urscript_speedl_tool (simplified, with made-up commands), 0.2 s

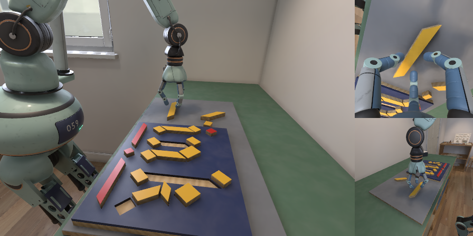R -7 269 719, 0 100 -1, 100 0 -7, 44, tips 0 -30 147, 26 15 147, -26 15 147. Base. Camera 324, 1 43 90, 100 -2 0

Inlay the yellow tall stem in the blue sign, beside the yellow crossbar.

speedl(in_tool([0.037, 0.004, 0.017, 0.00, 0.01, 0.08]), a=5)
rq_move(176)
set_thumb([0.000, 0.000, 0.000])
set_index([0.000, 0.000, 0.000])
set_middle([0.000, 0.000, 0.000])
set_base([0.000, 0.000, 0.00])
